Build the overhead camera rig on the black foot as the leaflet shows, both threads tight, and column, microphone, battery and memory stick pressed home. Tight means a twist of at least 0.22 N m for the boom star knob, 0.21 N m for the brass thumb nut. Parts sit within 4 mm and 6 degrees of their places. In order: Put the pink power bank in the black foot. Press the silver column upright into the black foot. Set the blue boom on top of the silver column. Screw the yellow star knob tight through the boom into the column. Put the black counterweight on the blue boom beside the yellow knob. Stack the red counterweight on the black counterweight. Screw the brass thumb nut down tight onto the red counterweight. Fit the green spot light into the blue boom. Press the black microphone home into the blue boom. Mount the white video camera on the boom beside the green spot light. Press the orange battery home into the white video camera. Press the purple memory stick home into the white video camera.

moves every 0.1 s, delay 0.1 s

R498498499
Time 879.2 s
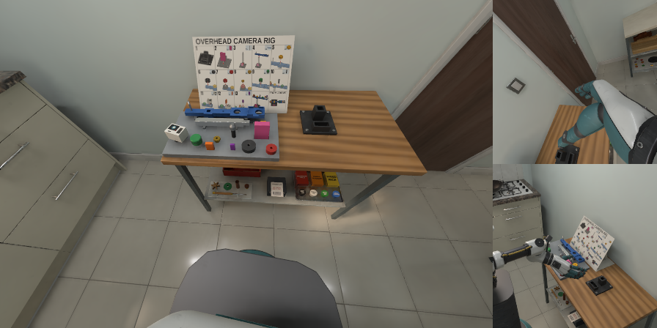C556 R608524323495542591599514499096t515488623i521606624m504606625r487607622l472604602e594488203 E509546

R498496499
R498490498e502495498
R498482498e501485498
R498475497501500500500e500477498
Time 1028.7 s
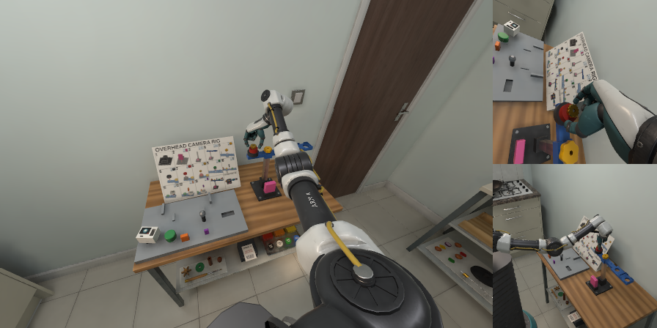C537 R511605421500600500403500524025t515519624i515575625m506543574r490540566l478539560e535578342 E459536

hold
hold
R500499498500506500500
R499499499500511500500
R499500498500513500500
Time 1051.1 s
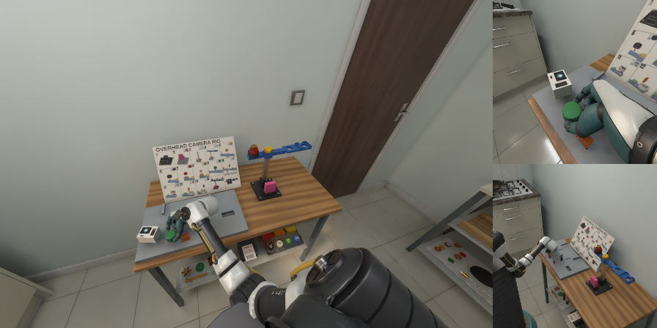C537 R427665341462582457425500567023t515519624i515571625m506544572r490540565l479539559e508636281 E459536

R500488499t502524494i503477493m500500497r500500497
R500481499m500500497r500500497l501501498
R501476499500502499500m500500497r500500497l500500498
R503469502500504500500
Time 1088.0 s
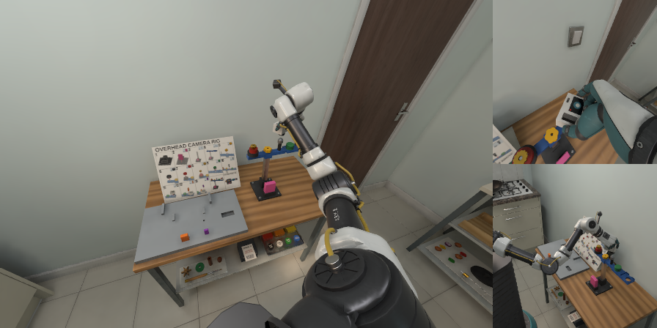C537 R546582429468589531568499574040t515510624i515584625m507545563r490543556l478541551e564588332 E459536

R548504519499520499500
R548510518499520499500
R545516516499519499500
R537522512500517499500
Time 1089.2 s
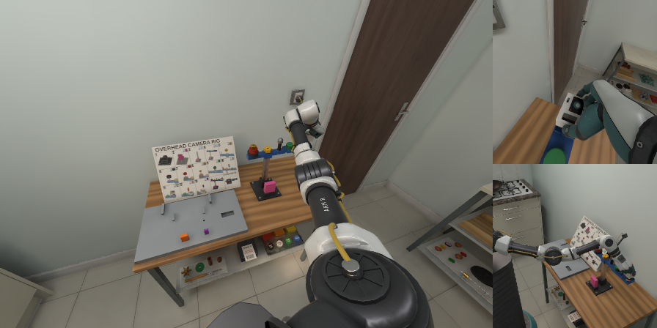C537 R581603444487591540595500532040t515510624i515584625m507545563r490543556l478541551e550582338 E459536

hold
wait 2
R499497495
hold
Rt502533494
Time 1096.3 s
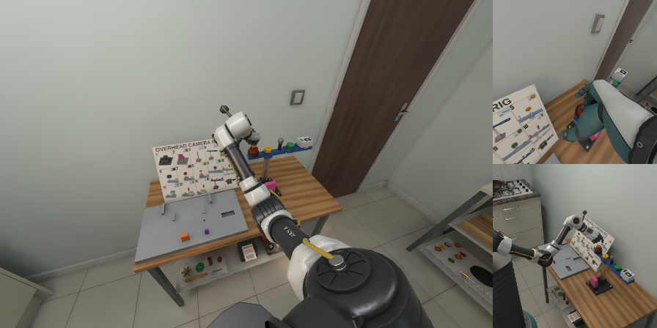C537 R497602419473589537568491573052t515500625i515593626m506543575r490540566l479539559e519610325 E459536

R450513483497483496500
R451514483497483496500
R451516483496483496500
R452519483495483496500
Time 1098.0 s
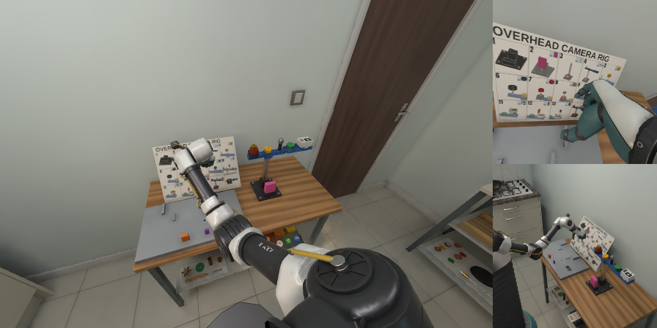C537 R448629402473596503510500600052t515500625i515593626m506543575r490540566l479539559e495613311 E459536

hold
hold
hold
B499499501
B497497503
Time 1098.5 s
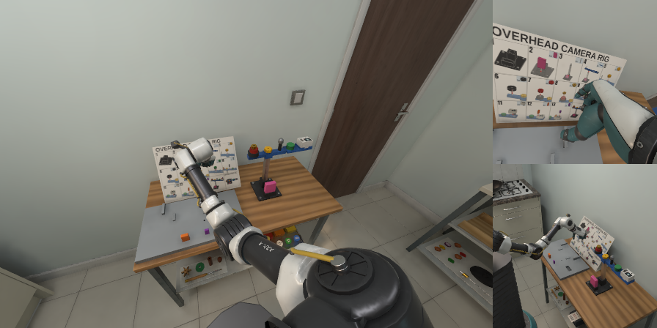C537 R448629403473596503510500600052t515500625i515593626m506543575r490540566l479539559e495613312 E459536

B492493506
B487489510
B482485515
B478481518
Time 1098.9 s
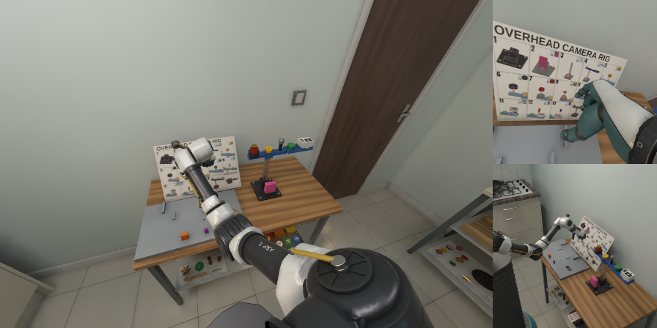C537 R449629403473596503510500600052t515500625i515593626m506543575r490540566l479539559e497613311 E459536

B474477522
B471474525
B468471527
B465469529
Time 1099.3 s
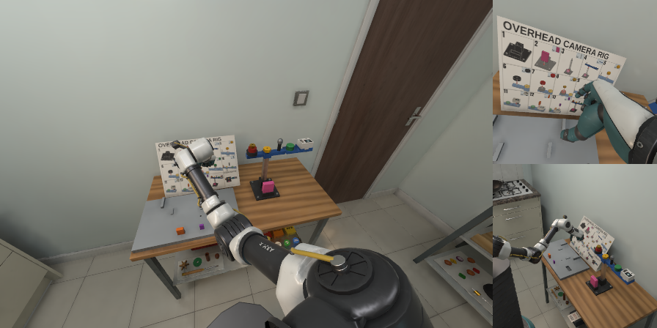C537 R449629403473596503510500600052t515500625i515593626m506543575r490540566l479539559e496613312 E459536

B464468531
B462466532
B461464533
B461464534
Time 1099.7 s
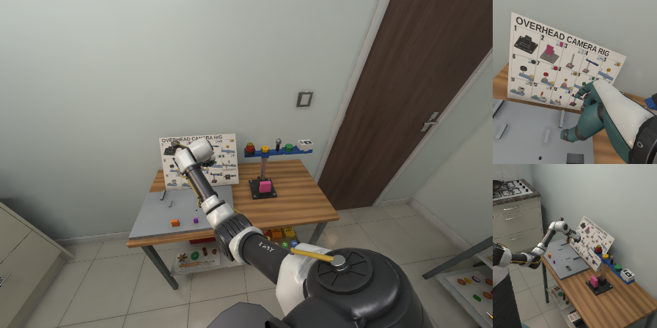C537 R448629403473596503510500600052t515500625i515593626m506543575r490540566l479539559e496613312 E459536

B461465534
B462466532
B463467530
B465468530
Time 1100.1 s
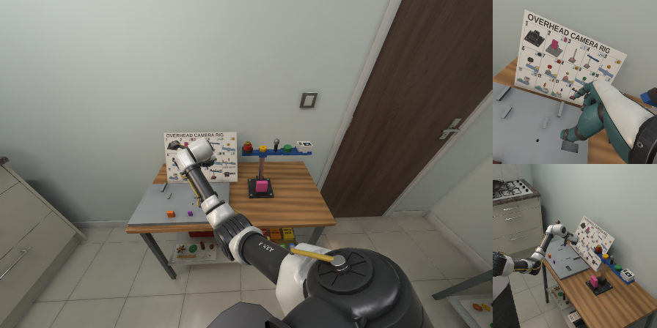C537 R448629403473596503510500600052t515500625i515593626m506543575r490540566l479539559e495613312 E459536

B468471528
B470474525
B473477522
B478480519
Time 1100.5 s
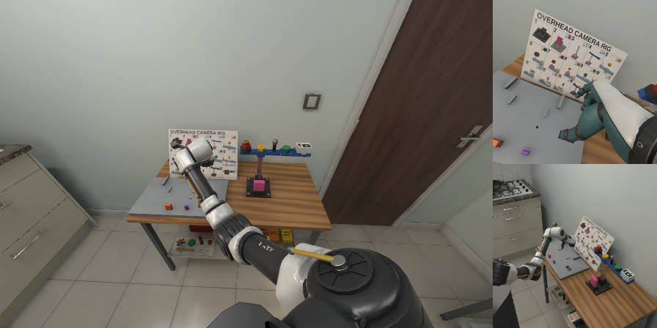C537 R448629403473596503510500600052t515500625i515593626m506543575r490540566l479539559e495613312 E459536

B482484515
B486488512
B491492508
B496496504
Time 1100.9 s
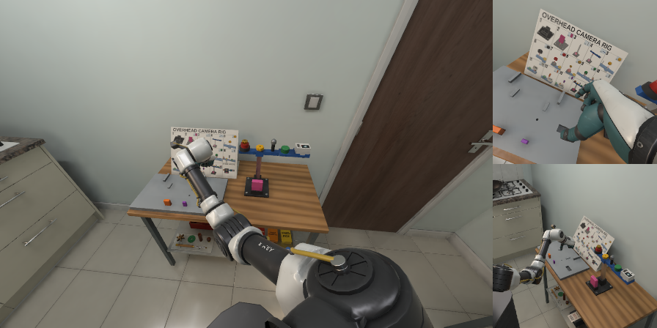C537 R447629403472596503510500600052t515500625i515593626m506543575r490540566l479539559e494613312 E459536

hold
hold
R500500499
R501505499e501508501
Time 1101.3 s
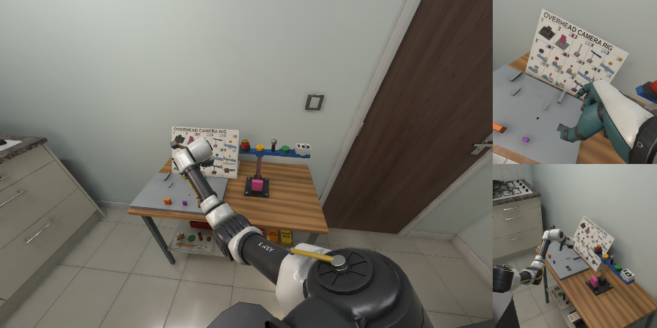C537 R448629403473596503510500600052t515500625i515593626m506543575r490540566l479539559e495613311 E459536

R502514498e500518502
R501524498e500526502
R500525499e500526502
R499522499500500500500e500524502
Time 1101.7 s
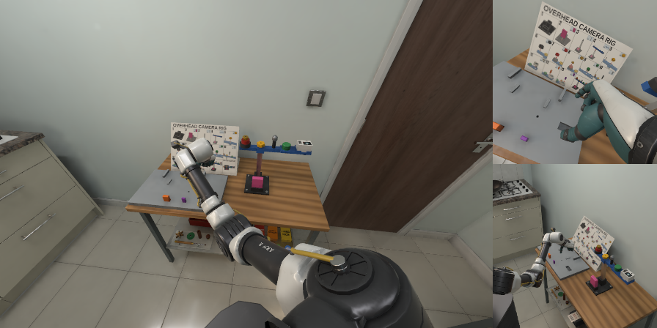C538 R449630402473596503510500600052t515500625i515593626m506543575r490540566l479539559e496615311 E459536

R499517498e499523503
R500509498e498522504
hold
hold
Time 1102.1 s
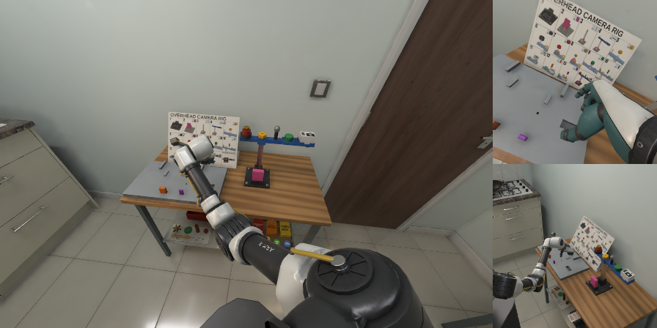C539 R451629399473596502510500600052t515500625i515593626m506543575r490540566l479539559e498615308 E459536

R500494499
hold
hold
R496495498502500501500t500506500i500493500
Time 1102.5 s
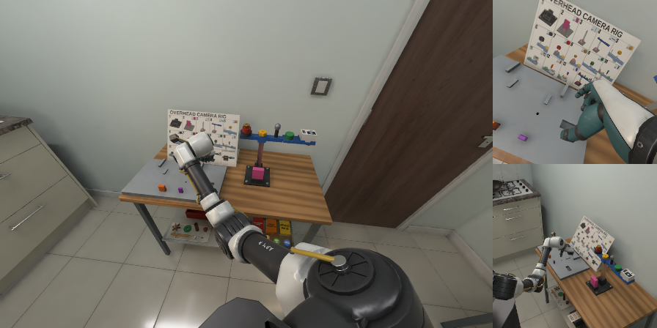C539 R452627399473596503510500600052t515500625i515593626m506543575r490540566l479539559e498614309 E459536

R491491496503500502500t500511500i500489500
R485492493504500503500t500511500i500489500
R480495492505500504500t500510500i500489500
R473500489505500504500t500510500i500488500
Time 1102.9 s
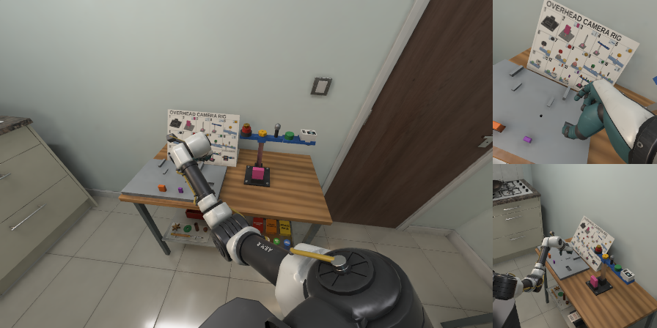C539 R448625398470595506510497599038t515510625i515582626m506543575r490540566l479539559e496615307 E459536

R467503488505500504500t501509500i500489500
R460508485504500503500t500509500i500494500
R456511484t501504499i501493499m500500499
R456514484500500500500t502524493i504473491m500500497r500501498l500500498
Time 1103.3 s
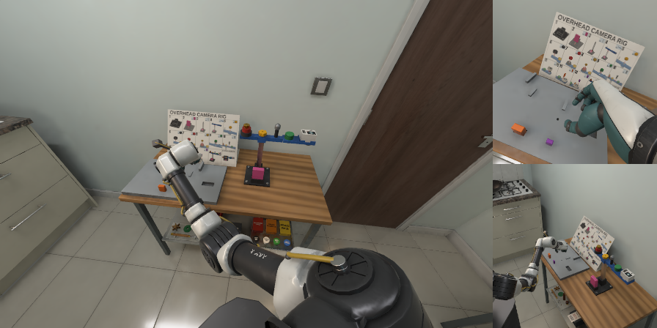C539 R435627393465593512510491599020t515521625i515570626m506543575r490540566l479539559e489615300 E459536

R457517484499500499500t500506499i500493499m500501500r500501500l500499500
R463517486497500498500t502521493i502484493m500500498r500500498l500500499
R469516488495500496500t499490503i497516504m500500501r500500501l500500501
R477514491495500496500i498515504
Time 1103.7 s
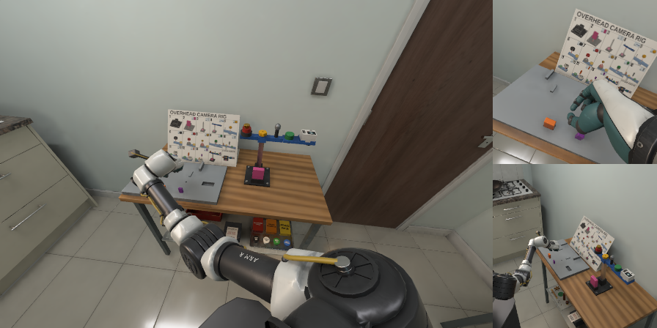C539 R417635387467594510510493599000t516537621i517553622m507544573r490540565l479539559e480608296 E459536

R482513493496500497500
R489512495497500497500
R494511497498500498500
R499506498
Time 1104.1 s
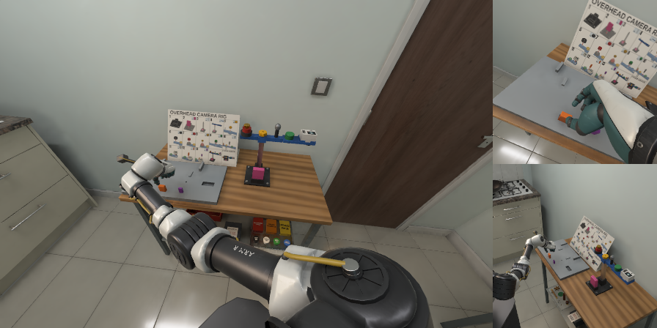C539 R409641384472596504510499599014t515526624i515567625m507543574r490540566l479539559e475600298 E459536

hold
R501498499500500500500
hold
hold
R499505499500499500500
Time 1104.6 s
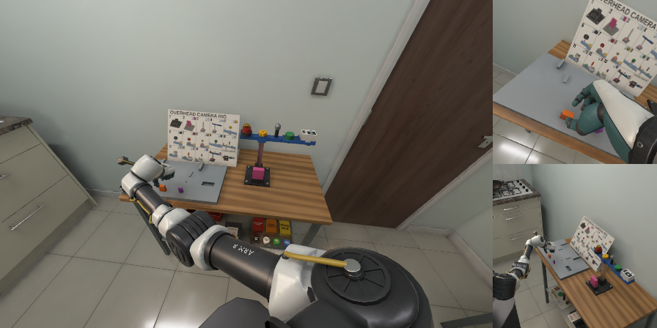C539 R409643384473596503510500599015t515526624i515567626m507543574r490540566l479539559e475599299 E459536

R499511500
R500512500
R500509499
R500508498
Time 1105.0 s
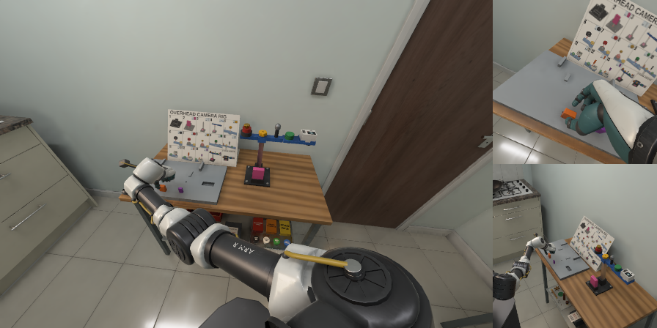C539 R408647385473596503509500600015t515526624i515567626m507543574r490540566l479539559e475599300 E459536

R500507498
hold
hold
hold
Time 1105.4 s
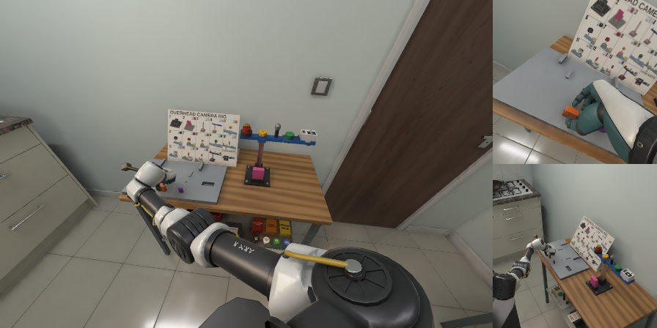C539 R408651385473596503509500600015t515526624i515567626m507543574r490540566l479539559e475598300 E459536

hold
R501499498
hold
R501499498
R500498498
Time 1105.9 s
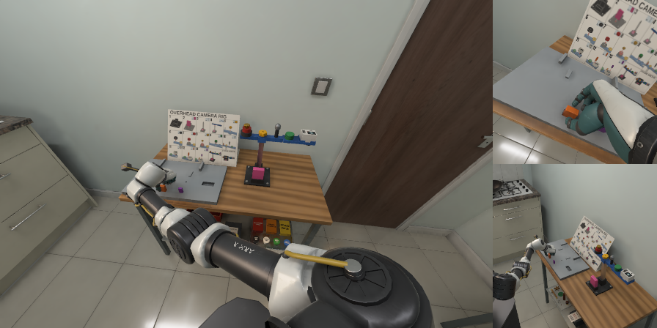C539 R408651385473596503509500600015t515526624i515567626m507543574r490540566l479539559e475599300 E459536

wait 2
Rt500505500i500495500
hold
Rt500505500i500494500
Rt500504500i501494500
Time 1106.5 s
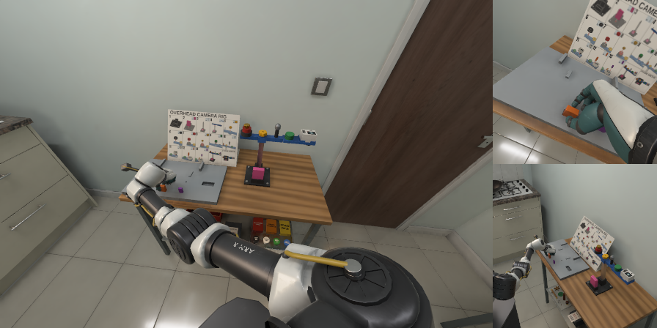C539 R408651384473596503509500600010t515529624i515564626m507543574r490540566l479539559e475599300 E459536

Rt500504500i501494500
Rt500504500i501494500
Rt500501500i500498500
Rt501511496i502487495m500500499r500500499l500500499
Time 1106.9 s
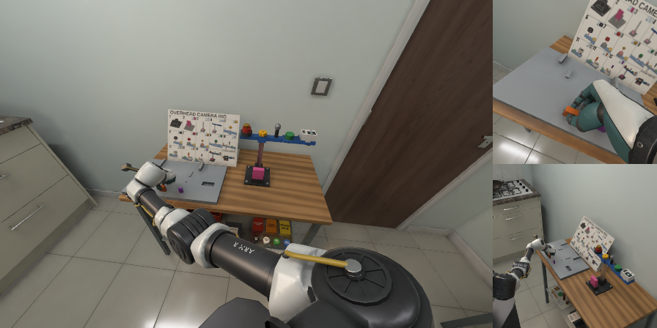C539 R408651384473596503509500600003t515533625i516559626m507543574r490540566l479539559e475599300 E459536

Rt502523491i504477489m500500497r500500497l501500497
Rt504530486i506471484
R501497498t503530487i505472485m500500497r500500497l501501497
R501492498i505471485m500500497r500500497
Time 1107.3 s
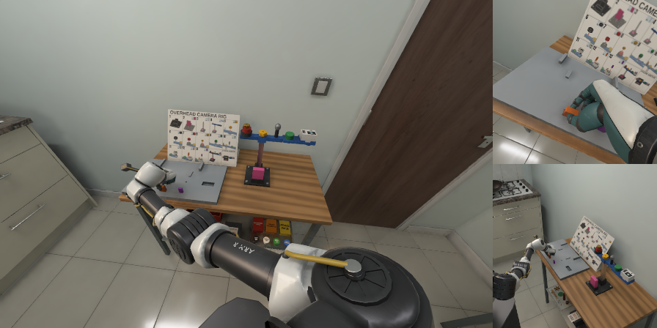C539 R408651384473596503509500600001t515534624i517556625m507544571r490540563l479539557e475599300 E459536

R500486498m500500497l500500498
R501479499m500500497r500500497l500500498
R503475500502500501500
R507468503503500501500m500500497r500501497l500501498
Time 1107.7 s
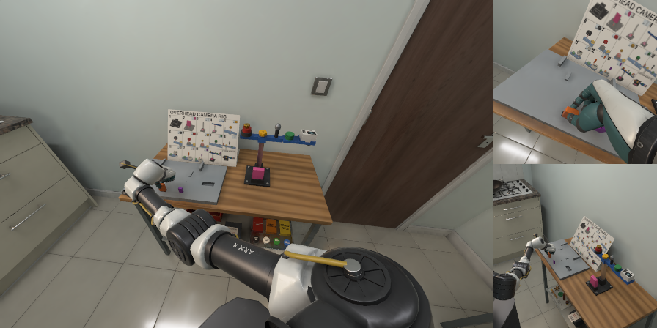C539 R409646384472596503509500600001t515534624i516556625m507544568r490540560l479540554e475599299 E459536

R512463506504500501500
R520457511505500501500t505530486m500500497l500501498
R527456514506500501500m500501498r499501499
R531456516506500502500
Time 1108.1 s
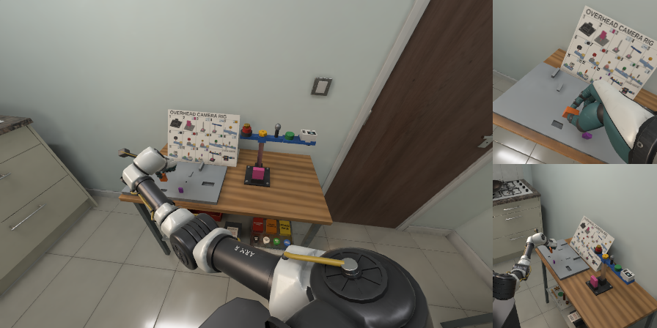C539 R414632388471595508509494599001t515535624i516556625m507544565r490541557l478541552e477603299 E459536

R533458517506501502500
R536460517505505502500t505529487r500501499
R538462517504510502500
R540463517504513503500
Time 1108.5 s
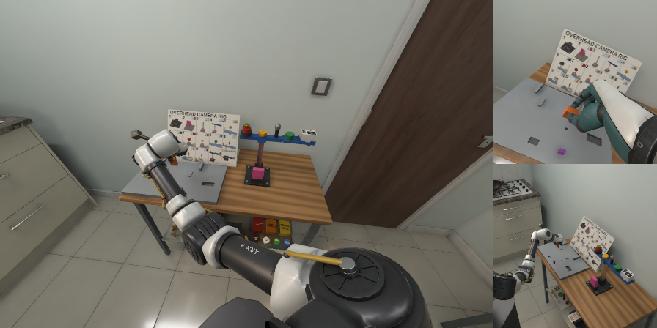C539 R427615396468593517512486598001t515535624i516557625m507545563r490542557l478541551e482605303 E459536

R541465517504515504500
R543467516502516504500
R543468516500516503500
R544469515499516503500
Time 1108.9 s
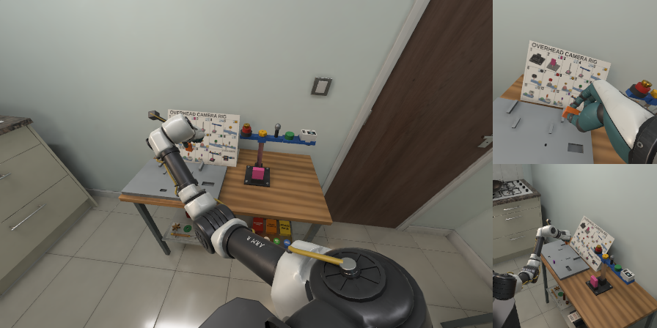C539 R445600404468591528533483593001t515535624i516557625m507545563r490543556l478541551e487604309 E459536

R545470515499516503500
R546471514499516503500
R547473513499516503500
R548474512499516503500
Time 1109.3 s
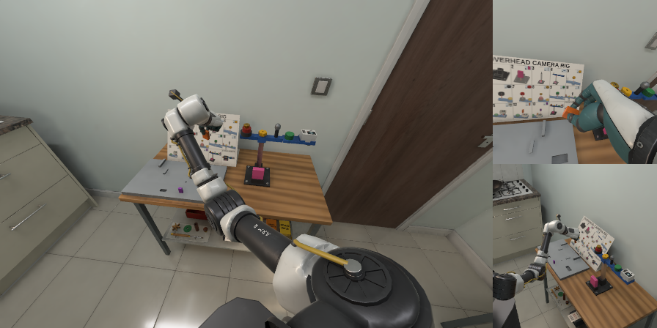C539 R464588411471590534555487583001t515535624i516557625m507545563r490543556l478541551e493599318 E459536

R549475511499516503500
R549476510499516503500
R549477510500516503500
R551478509500516502500
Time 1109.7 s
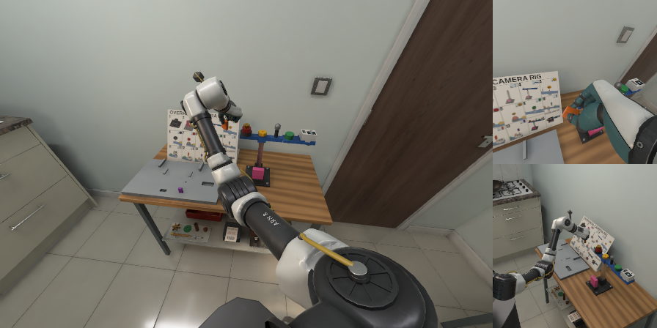C539 R485579417475589538573491568001t515535624i516557625m507545563r490543556l478541551e501593326 E459536

R552480508499516503500
R552482507499516503500
R553483506499516503500
R553484505498516502500
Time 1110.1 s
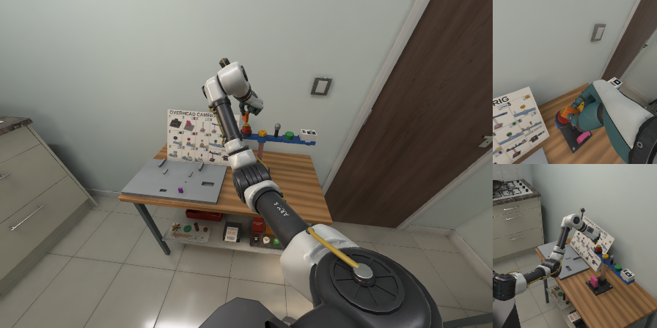C539 R507571421480588543587496549001t515535624i516557625m507545563r490543556l478541551e510586333 E459536

R554485504496517502500
R553488502495516501500
R554490501495516501500
R555493500495516501500
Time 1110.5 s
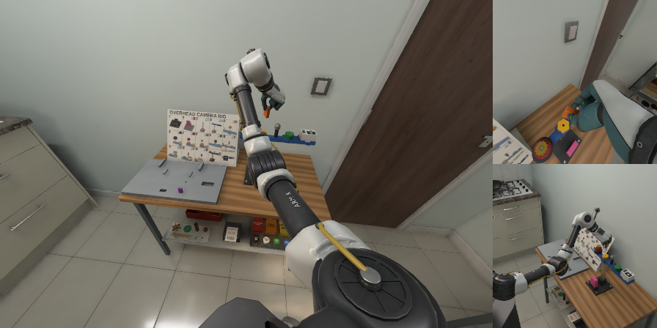C539 R530566424488590542596501527001t515535624i516557625m507545563r490543556l478541551e519577338 E459536

R555495500494517500500
R554500498494516499500
R552504496494515499500
R546511495495510499500
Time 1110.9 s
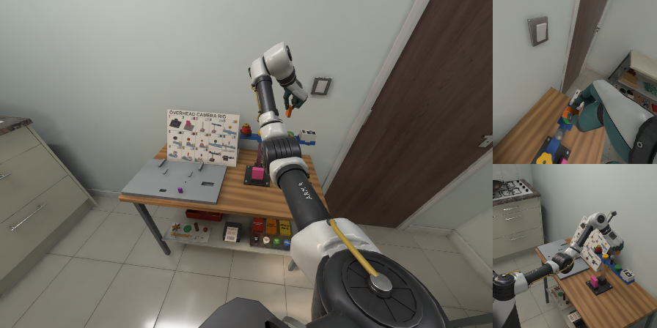C539 R553565424497593536600502503001t515535624i516557625m507545563r490543556l478541551e528567341 E459536

R540516494496505498500
R527520495496502498500
R515520496497501499500
R506517497498500499500
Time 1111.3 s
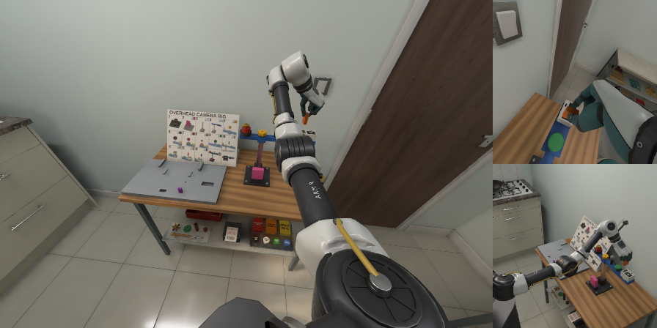C539 R570572423501596529600501493001t515535624i516557625m507545563r490543556l478541551e536567341 E459536

R502514497
R500507497
R500501498t506529487m500500499
R500498498
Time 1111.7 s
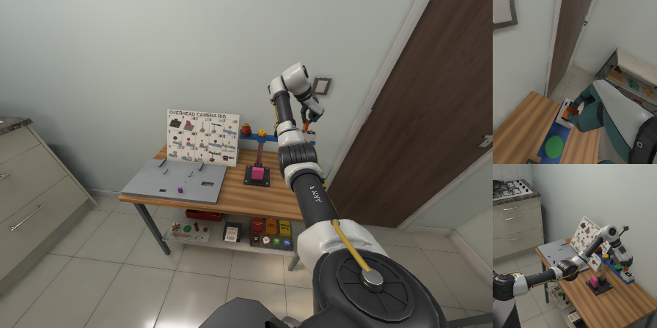C539 R572579422502596527600500493001t515535624i516557625m507545563r490543556l478541551e539572340 E459536

hold
hold
hold
hold
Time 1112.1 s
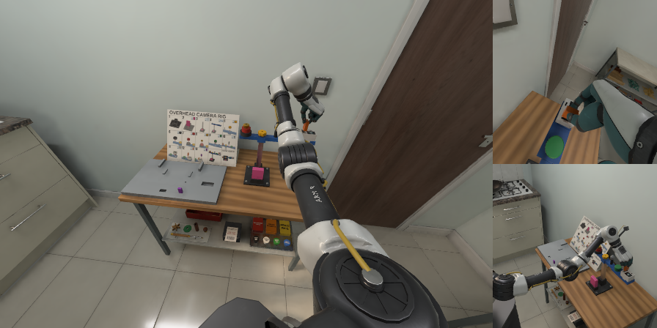C539 R572579423502596527600500493001t516535624i516557625m507545562r490543556l478541551e539572340 E459536

R499498498
hold
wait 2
R500499496
R499500495501501501500
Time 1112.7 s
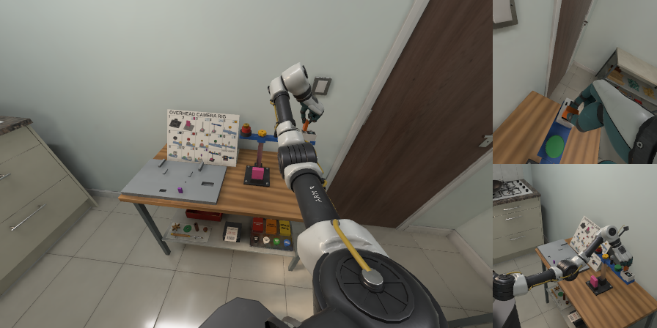C539 R572579423502596527600500493001t516535624i516557625m507545562r490543556l478541551e539572341 E459536

R499502495
R500503496
R500504497
R500503498
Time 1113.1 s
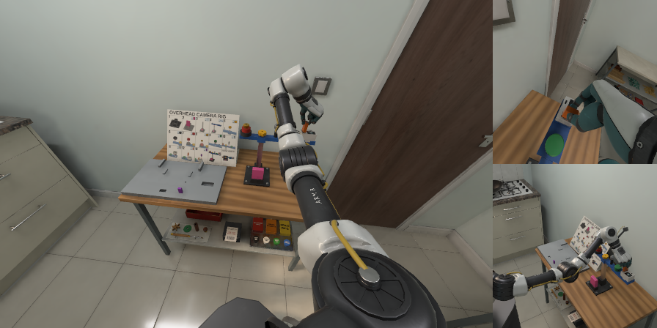C539 R572581422502596528600500492001t516535624i516557625m507545562r490543556l478541551e540575340 E459536

R500503498
R500503498
R500503498
R500503498
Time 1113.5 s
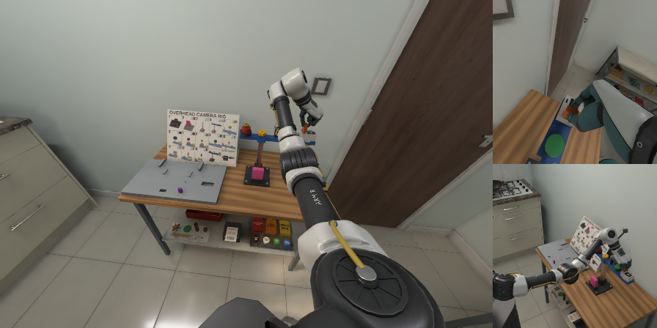C539 R572583422502596528600500492001t516535624i516557625m507545562r490543556l478541551e541576340 E459536

R500504498
R499505498
R499506498
R500498499
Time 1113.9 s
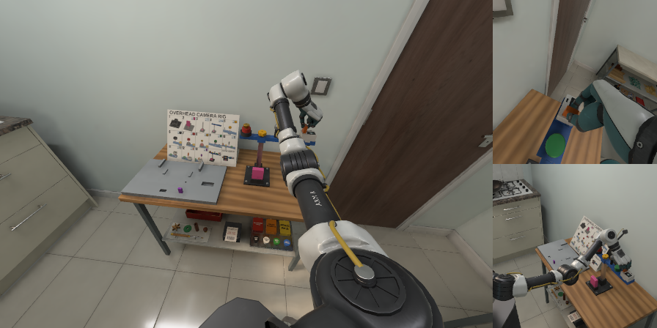C539 R572584422502596529600500492001t517535624i516557625m507545562r490543556l478541551e541578340 E459536

hold
hold
hold
hold
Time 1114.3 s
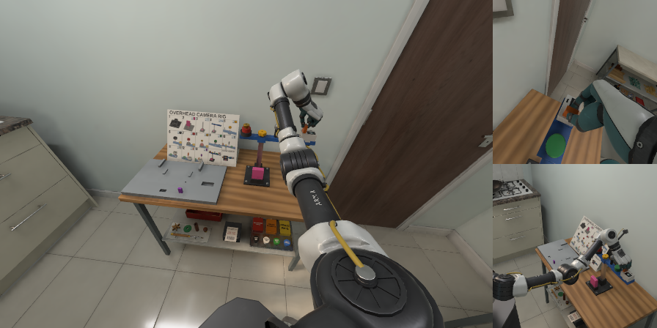C539 R572584422502596528600501492001t517535624i516557625m507545562r490543556l478541551e541577340 E459536

hold
R499500498t503529487
R499502498
R499504498
R500506498
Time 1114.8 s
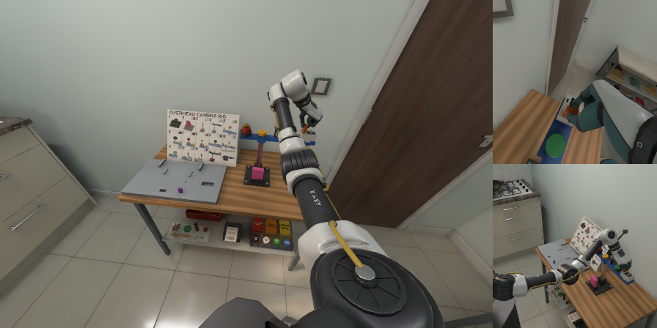C539 R572584422502596528600500492001t517535624i516557625m507545562r490543556l478541551e541577340 E459536

R500508499
R499508499
R499506498
R499507498
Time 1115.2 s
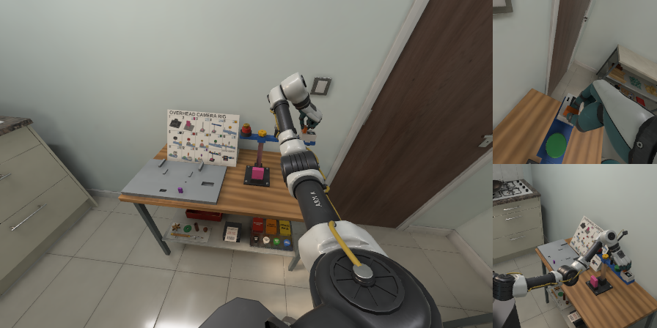C539 R572586422502596529600500492001t517535624i516557625m507545562r490543556l478541551e542579339 E459536

R499509499
R499511499
R499513499
R499514499
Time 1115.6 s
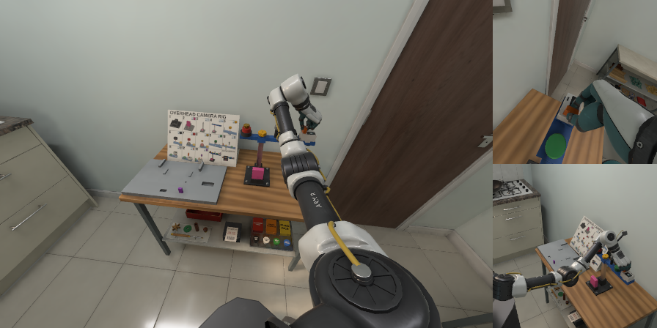C539 R572587422502596529600500492001t517535624i517557625m507545562r490543556l478541551e543580340 E459536

R499516500
R499517500
R499513500
R499515499
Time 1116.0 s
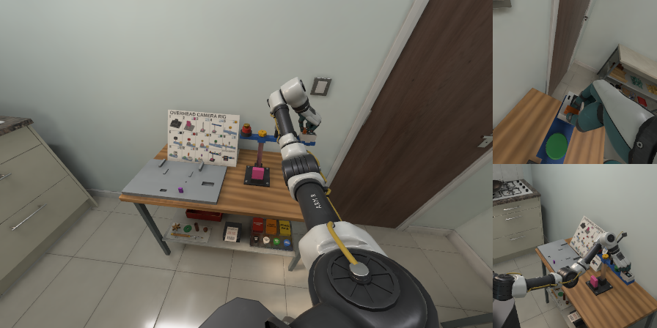C539 R572589423502596529600500492001t517535624i517556625m507545562r490543556l478541551e544581339 E459536

R499517499
R498519500
R499499501498500501500
hold
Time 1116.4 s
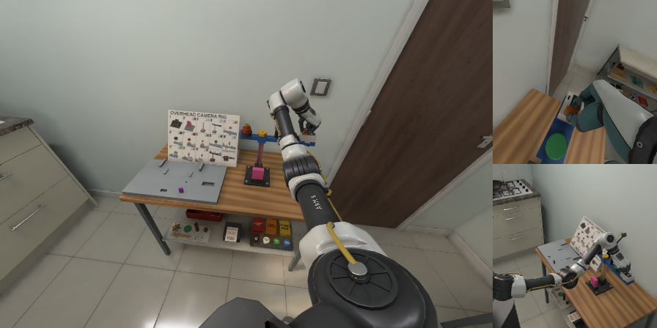C539 R573589423502595531600500492001t518534624i517556625m507545562r490543556l478541551e544582340 E459536

hold
R499501497
hold
hold
